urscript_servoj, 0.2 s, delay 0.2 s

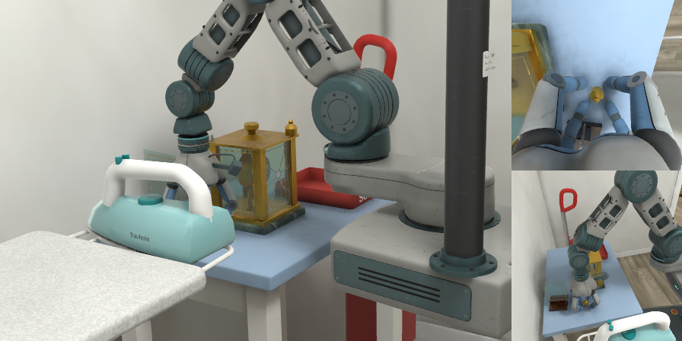R joints -7 -3 29 118 0 34 -43, 561 80 18, -1 0 -100, 60 80 -1, 49, tips 0 -33 157, 34 0 158, 0 35 157, -33 0 157. Torso joints 555. Base. Camera -613 1124 560, 67 -69 -26, -72 -69 -4
servoj([-0.1284, -0.0452, 0.4982, 2.0643, 0.0013, 0.5879, -0.7523])
rq_move(177)
set_thumb([0.000, -0.033, 0.157])
set_index([0.034, 0.000, 0.158])
set_middle([0.000, 0.035, 0.157])
set_ring([-0.033, 0.000, 0.157])
set_torso([0.555])
set_base([0.000, 0.000, 0.0000])

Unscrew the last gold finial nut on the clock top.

servoj([-0.1283, -0.0457, 0.4785, 2.0649, 0.0013, 0.6068, -0.7521])
rq_move(179)
set_thumb([0.000, -0.033, 0.158])
set_middle([0.000, 0.034, 0.157])
set_ring([-0.034, 0.000, 0.157])
set_base([0.000, 0.000, -0.0004])
